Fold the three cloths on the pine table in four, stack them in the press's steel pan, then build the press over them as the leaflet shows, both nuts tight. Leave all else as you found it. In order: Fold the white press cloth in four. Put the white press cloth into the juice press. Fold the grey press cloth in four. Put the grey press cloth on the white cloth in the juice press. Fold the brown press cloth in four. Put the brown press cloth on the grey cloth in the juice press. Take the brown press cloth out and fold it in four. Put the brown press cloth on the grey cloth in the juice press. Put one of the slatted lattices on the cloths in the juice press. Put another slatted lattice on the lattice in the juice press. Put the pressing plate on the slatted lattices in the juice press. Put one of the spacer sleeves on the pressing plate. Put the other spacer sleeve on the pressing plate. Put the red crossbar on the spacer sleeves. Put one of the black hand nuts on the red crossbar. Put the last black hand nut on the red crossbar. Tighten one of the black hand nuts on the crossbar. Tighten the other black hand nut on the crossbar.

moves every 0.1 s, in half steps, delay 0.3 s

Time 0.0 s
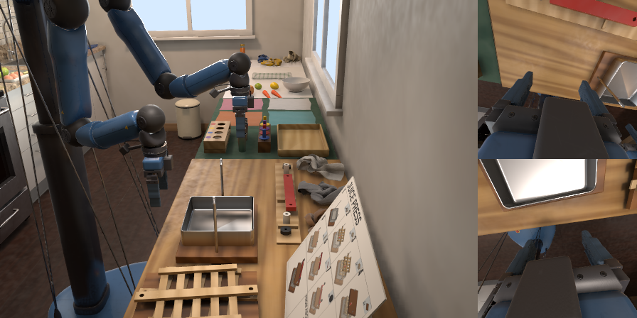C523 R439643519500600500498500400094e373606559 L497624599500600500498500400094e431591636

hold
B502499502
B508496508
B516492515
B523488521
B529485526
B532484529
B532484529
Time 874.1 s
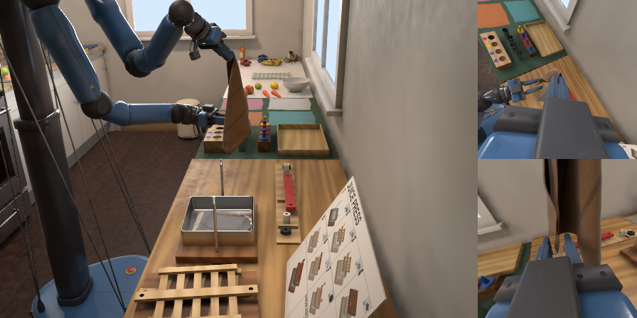C523 R494621622597507476476500403028e381592584 L490562609557565550573488432002e409568627

hold
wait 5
R496500501
R491500503
R490498504
R490498504
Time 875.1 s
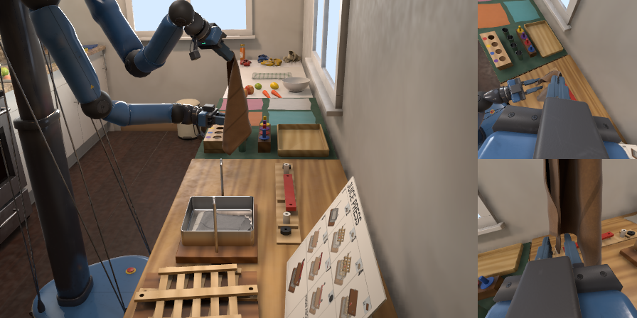C523 R493621622597507476476500403028e381592584 L490562609557565550573488432002e409568627

R491500503
hold
R500500500
R500500500500500500472
hold
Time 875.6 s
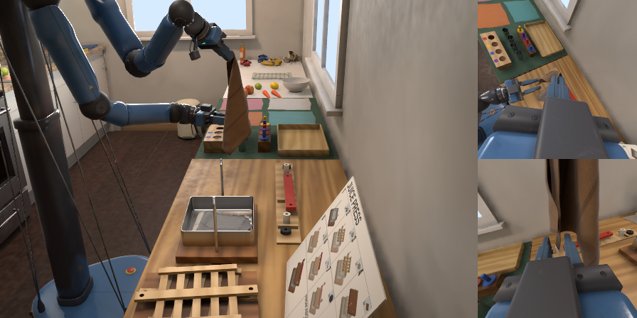C523 R491621623597507476476500403028e380592584 L490562609557565550573488432002e409568627

hold
hold
hold
hold
hold
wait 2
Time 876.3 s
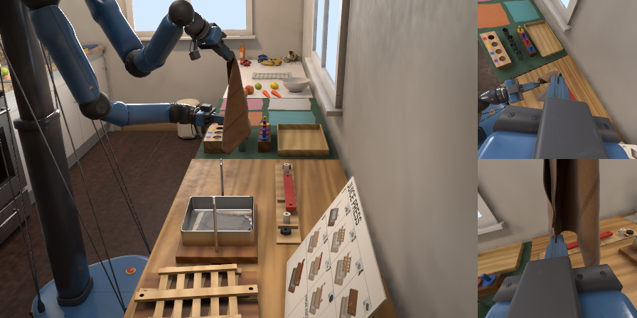C523 R491621623597507476476500403002e380592584 L490562609557565550573488432002e409568627

hold
R500498500
hold
hold
hold
hold
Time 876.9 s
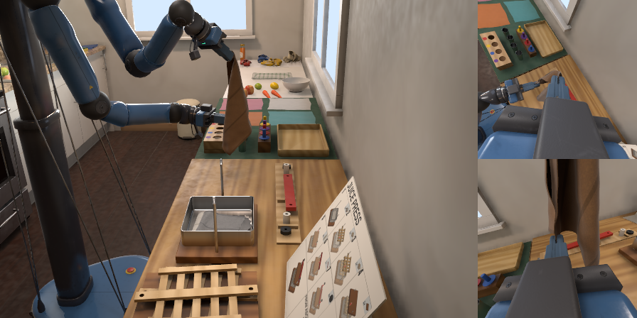C523 R492621623597507476476500403002e380592584 L490562609557565550573488432002e409568627

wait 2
R486500497499496504500 L500504511494502497500
R473502492497490508500 L501508521487504496500
R461502488496486513500 L502514531480508494500
R452500485495482515500 L504516535476510493500
R448498486494480517500 L502518540473512492500
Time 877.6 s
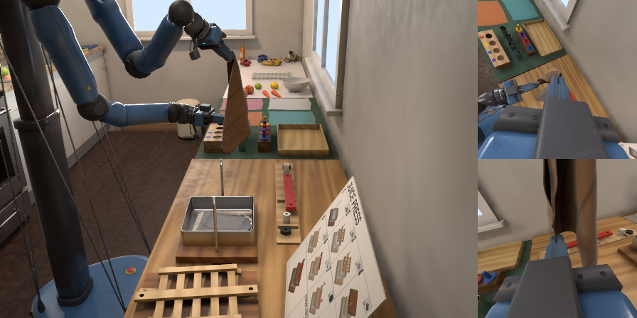C523 R489621622597510480480498402002e376594580 L490563611559566546571483432002e409570629

R449498485494478520500 L502518540470512492500
R451500484494478520500 L505520537470512492500
R455498482493478518500 L505522534470512492500
R461496482490480518500 L502522531469508494500
R464496482484482518500 L499520528469504499500
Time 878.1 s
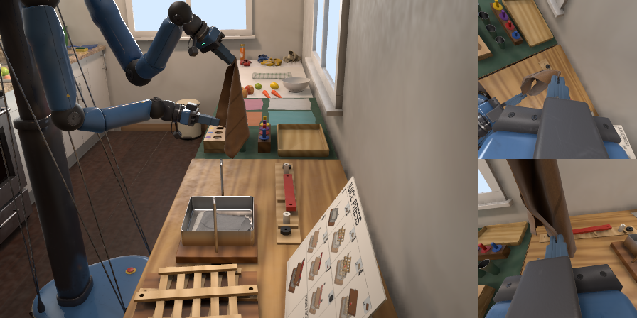C523 R475621618596527498500491400002e360596565 L491568621568570520561461432002e404581644

R465494481477484517500 L498520524469500502500
R468492478476484515500 L497522523469498505500
R469490480476484515500 L495524521469496508500
R468490478474484517500 L494522520467496506500
R471488478473486515500 L494522520467496506500
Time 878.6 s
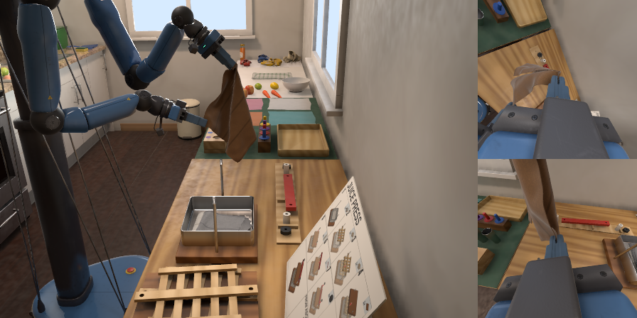C523 R465620612590543508520476405002e350595557 L491574629569573497559441445002e399587656

R474486478473486515500 L493522518469496508500
R476484478474484517500 L491520517467496506500
R478484480474484517500 L491522517466494508500
R482484478474484517500 L491522517467494506500
R486484477474484517500 L490522515469496508500
